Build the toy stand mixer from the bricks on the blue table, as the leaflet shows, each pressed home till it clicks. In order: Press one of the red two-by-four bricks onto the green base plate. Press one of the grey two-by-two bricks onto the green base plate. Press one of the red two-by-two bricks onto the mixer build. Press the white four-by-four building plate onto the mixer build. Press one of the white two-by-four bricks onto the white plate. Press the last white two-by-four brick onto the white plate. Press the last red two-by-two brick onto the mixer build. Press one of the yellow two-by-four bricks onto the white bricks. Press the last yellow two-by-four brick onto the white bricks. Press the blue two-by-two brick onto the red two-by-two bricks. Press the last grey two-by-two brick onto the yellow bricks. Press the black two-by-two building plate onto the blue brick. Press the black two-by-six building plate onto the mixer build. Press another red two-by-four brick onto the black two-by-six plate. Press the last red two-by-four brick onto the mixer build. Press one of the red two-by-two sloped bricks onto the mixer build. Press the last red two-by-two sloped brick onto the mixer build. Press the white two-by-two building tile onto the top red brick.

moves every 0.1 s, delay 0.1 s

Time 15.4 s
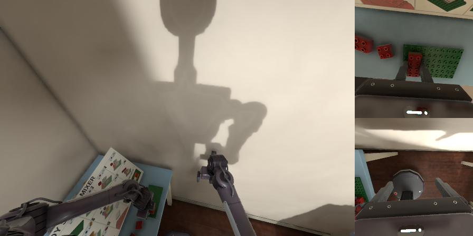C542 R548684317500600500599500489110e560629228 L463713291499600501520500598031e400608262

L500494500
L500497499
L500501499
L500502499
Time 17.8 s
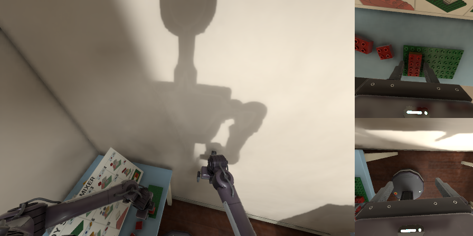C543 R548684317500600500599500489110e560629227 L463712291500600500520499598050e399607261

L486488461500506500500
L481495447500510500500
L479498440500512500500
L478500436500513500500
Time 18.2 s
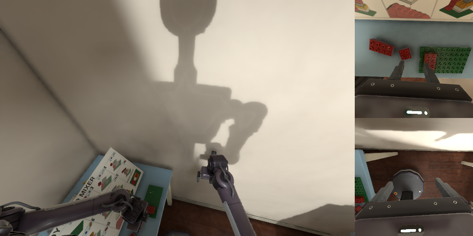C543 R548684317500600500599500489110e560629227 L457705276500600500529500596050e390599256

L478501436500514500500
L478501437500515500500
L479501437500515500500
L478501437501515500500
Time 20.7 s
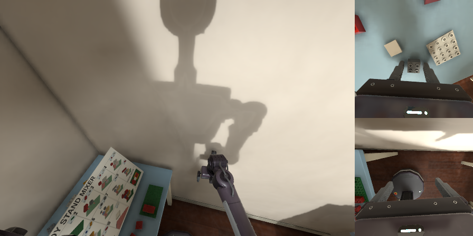C542 R548683318500600500599500489110e560629228 L429716198500600499578500562050e385595237

L501500499500500501469
L500500499
hold
hold
hold
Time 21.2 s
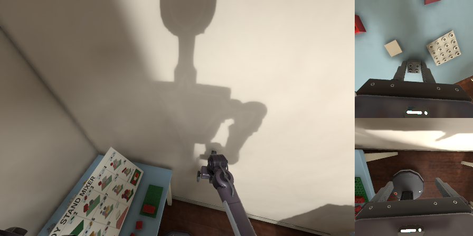C542 R548683318500600500599500489110e560629228 L429716198499600499578501562032e385595237

hold
L501497499
L502487500
L503477505
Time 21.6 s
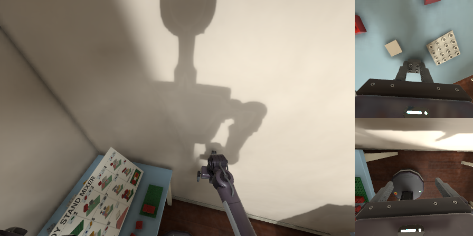C542 R548683318500600500599500489110e560629228 L429715199499600499578501562031e385595237

L508476522501497500500
L515482540501494500500
L520490553500491500500
L522496561500489500500
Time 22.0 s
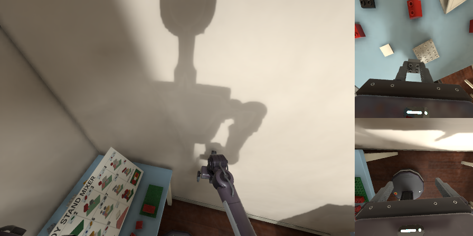C542 R548683318500600500599500489110e560629228 L433706211499600500574501567031e381588240

L523498563500488499500
L522498563500487499500
L522498562500487500500
L523498562500487500500e508511518
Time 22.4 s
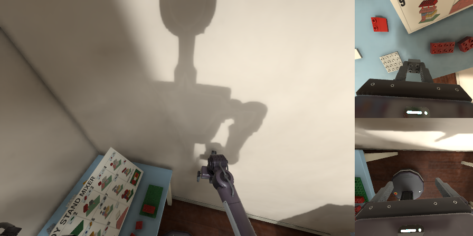C543 R548683317500600500599500489110e560629228 L443705239500600500560500580031e380585246

L522498562500486500500
L521498562500486500500
L522498562499486501500
L522498562499486501500
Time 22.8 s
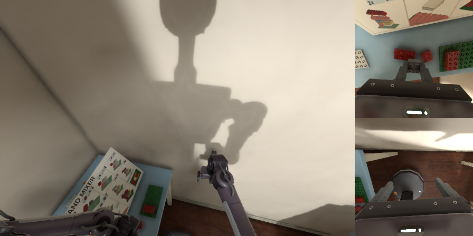C543 R548684317500600500599500489110e560629227 L452704267501600500543499590031e384592253

L522498562500487500500
L522499560500489500500
L520499554500491500500
L517501546500493501500
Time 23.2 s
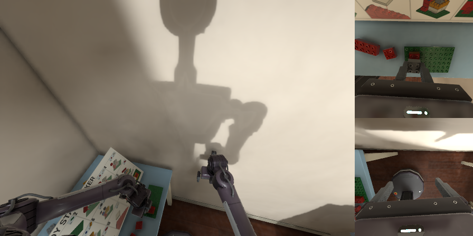C543 R548684317500600500599500489110e560629227 L462704294501600500525500597031e396603262

L512504531500496501500
L507505516
L503505506
L500503501
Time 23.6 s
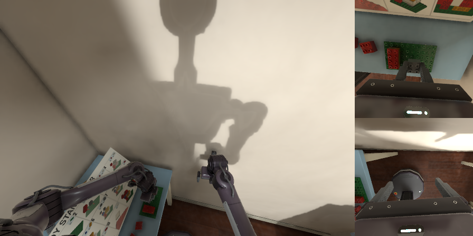C543 R547684317500600500599500489110e560629227 L466706306500600499520501598031e405608269

L500501499
hold
hold
hold
L499505500
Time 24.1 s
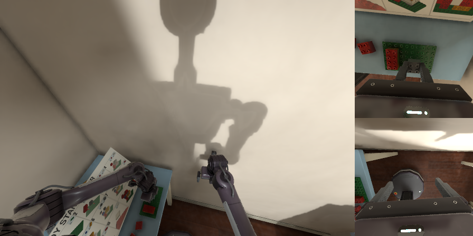C543 R548684317500600500599500489110e560629227 L466707306500600500520500598031e406608270

L499510500
L499512499
L500511499
L500507499
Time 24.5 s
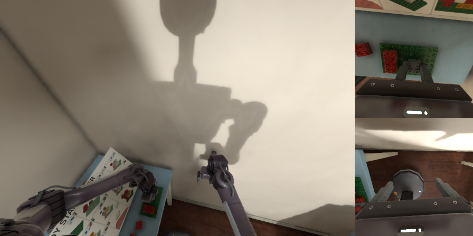C543 R548684317500600500599500489110e560629227 L465711307500600500520501598031e407609270

L501503499
L500503499
L500504499
L501506499
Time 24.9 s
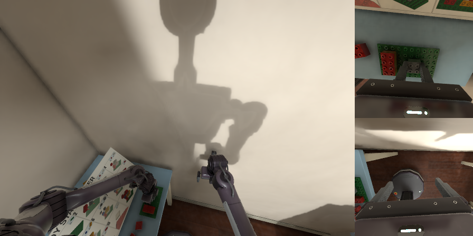C543 R548684317500600500599500489110e560629227 L465713307500600500520501598031e408610270

L501507499
L501506499
hold
L501503499
L501501499
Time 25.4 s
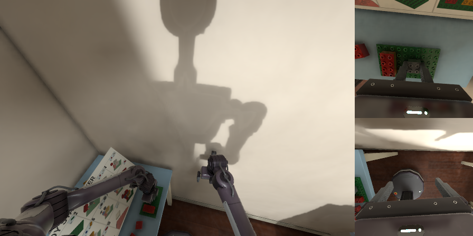C542 R548684317500600500599500489110e560629228 L465714307500600500520500598031e408610270

L501500499
hold
hold
L500500499501499500519
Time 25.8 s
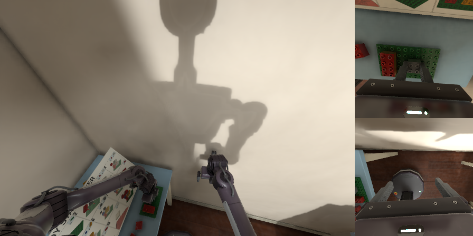C543 R548684317500600500599500489110e560629227 L466714307500600500520500598031e408610270

hold
L500500499500500500500
hold
hold
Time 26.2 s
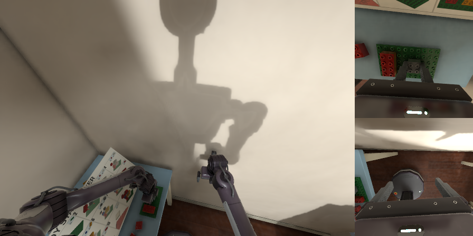C543 R548684317500600500599500489110e560629227 L465714307500600500520500598036e408610269

hold
L501498499
L500489498
L499480495
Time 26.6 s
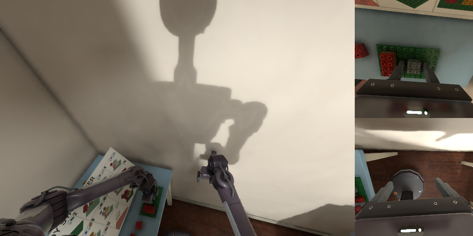C543 R548684317500600500599500489110e560629227 L466714307500600500520500598050e408610269

L494480483500497500500
L489486469500494500500e478489486
L483493456500490500500
L480499448500487500500
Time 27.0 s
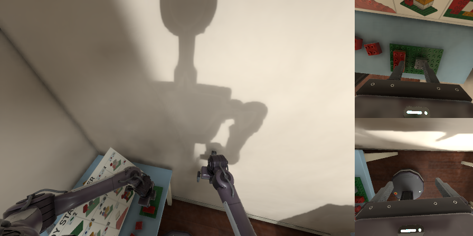C543 R548684317500600500599500489110e560629227 L463707299500600500515500599050e401606265

L481502449500487500500
L484502456500489500500
L489504469500493500500
L494506481
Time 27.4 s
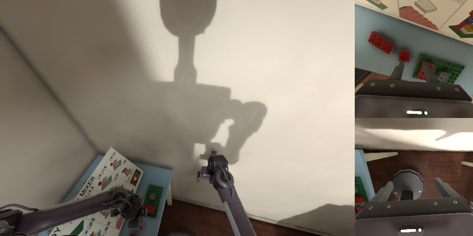C543 R548684317500600500599500489110e560629227 L455707279500600500497500600050e391600255

L498504490500499500500
hold
hold
hold
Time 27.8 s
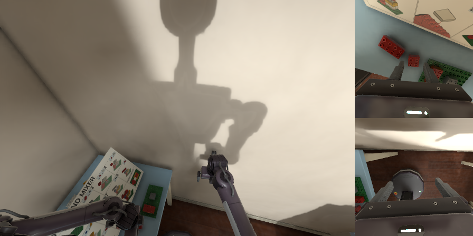C543 R548684317500600500599500489110e560629227 L453709274500600500494500600050e389598253

L500499499500500500496
hold
hold
hold
hold
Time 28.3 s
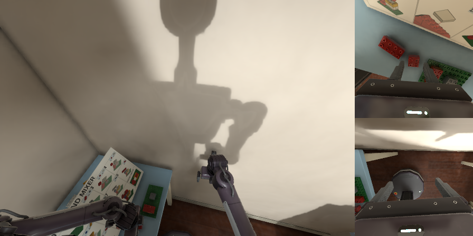C543 R548684317500600500599500489110e560629227 L453709274500600500494500600046e389598253

hold
L501504499
L501511499
L501515498500501500500
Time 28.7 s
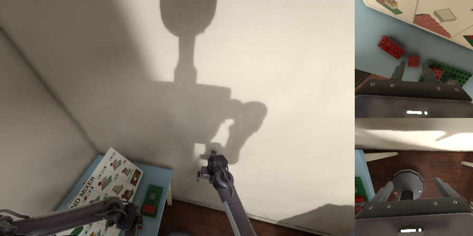C543 R548684317500600500599500489110e560629227 L453710274500600500494500600046e389599253

L501515498
L500510499
hold
L500500499
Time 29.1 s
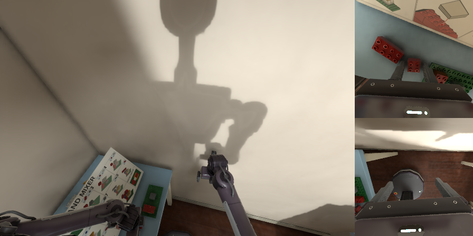C543 R548684317500600500599500489110e560629227 L453716274500600500495500600046e391601252

hold
hold
L501499499500500500473
hold
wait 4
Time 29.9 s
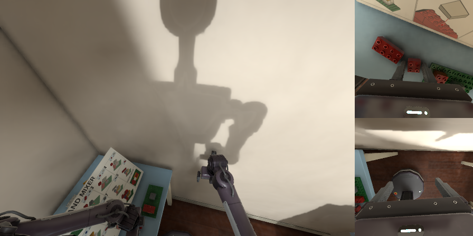C543 R548684317500600500599500489110e560629227 L453716274500600500495500600035e391601252

hold
hold
L501494500
L501483500
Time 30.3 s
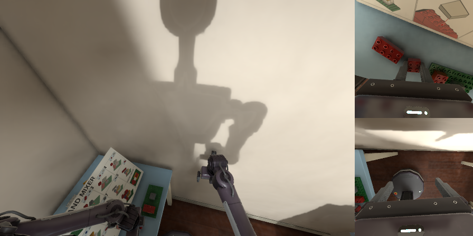C543 R548684317500600500599500489110e560629227 L453715274500600500495500600031e391601252

L504476506500503500500
L511476517500509500500
L518481528500513500500
L521489533500515501500
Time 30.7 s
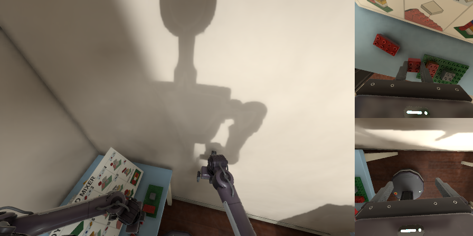C543 R548684317500600500599500489110e560629228 L456706279501600500504500600031e390599255

L519496530500513501500
L513502520500508500500
L507505510
L503504503501501500500
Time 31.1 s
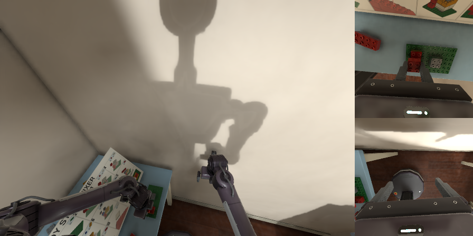C543 R547684317500600500599500489110e560629227 L462705290500600500519500598031e397605261

L501502500
hold
hold
hold
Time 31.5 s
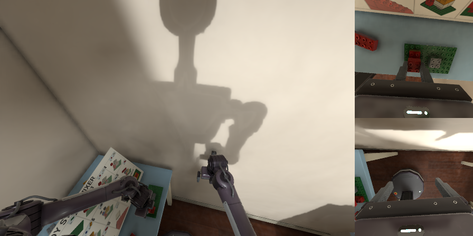C543 R548684317500600500599500489110e560629227 L463706291500600500520500598031e398606262

L501502499
L501505499
L501506499
L500505499
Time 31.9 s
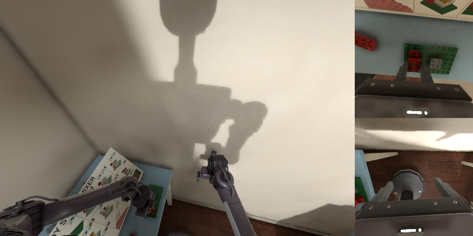C543 R548684317500600500599500489110e560629227 L463708291500600500520500598031e399606262

L500506499
L500508499
hold
hold
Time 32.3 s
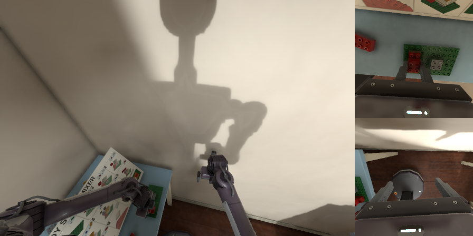C543 R548684317500600500599500489110e560629228 L463709291500600500520500598031e399607262

L500503499
L500501499
hold
L500500499
hold
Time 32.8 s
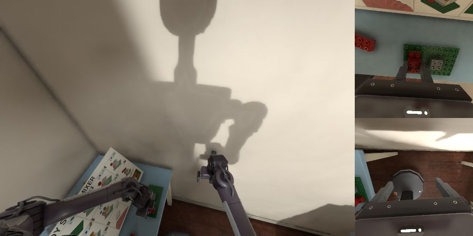C543 R548684317500600500599500489110e560629227 L463709291500600500520500598031e399607262

hold
L500500499500500500540
L500500499500500500540
L500500499500500500540
L500500499500500500540
L501500499500500500540
hold
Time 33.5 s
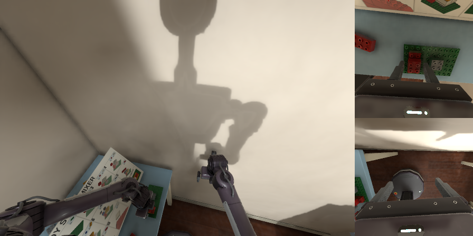C543 R548684317500600500599500489110e560629227 L463709291500600500520500598056e399606262

hold
hold
hold
hold
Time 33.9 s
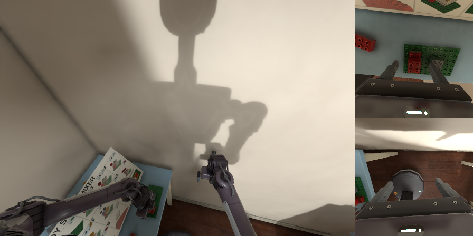C543 R548684317500600500599500489110e560629227 L463709291500600500520500598082e399607262

L500493499
L499483498
L496480488
L491485472e483486492
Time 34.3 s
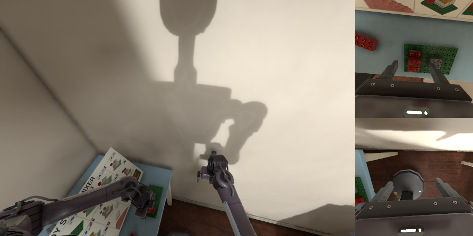C543 R548684317500600500599500489110e560629227 L463706291500600500520500598082e398605262

L485492458500501500500
L481499447
L479503441500502500500
L478504441
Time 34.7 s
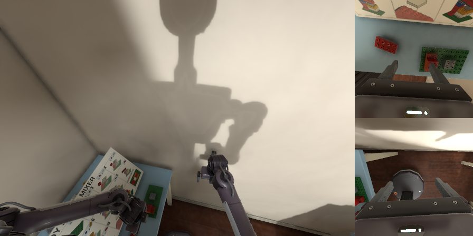C543 R548684317500600500599500489110e560629227 L457702274500600500520500598082e389598255

L478505441500502500500
L478505440500502500500
L478504440500502500500
L478504441501502500500
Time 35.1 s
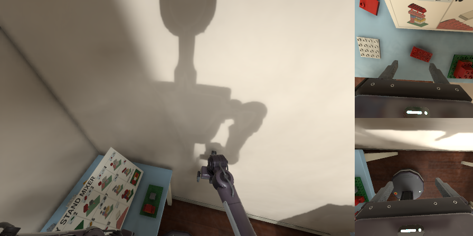C543 R548684317500600500599500489110e560629228 L447704248500600499524501597082e381588248

L480504445
L482505452501501500500
L487506463
L492507476
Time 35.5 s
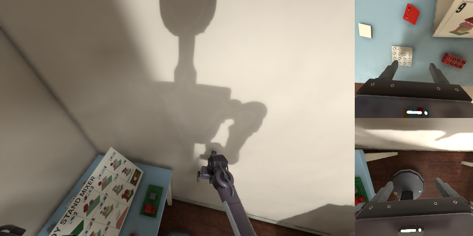C542 R548684317500600500599500489110e560629228 L437706225500600500526500597082e380585242

L496505487500500500500
hold
L501500499
hold
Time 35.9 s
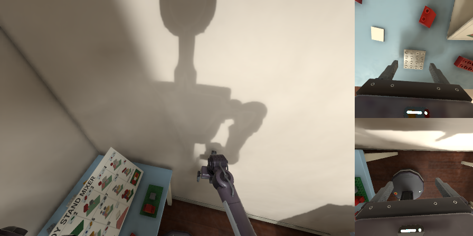C543 R548684318500600500599500489110e560629228 L435709218500600500526500596082e380587240

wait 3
L501500500
hold
hold
L501500499
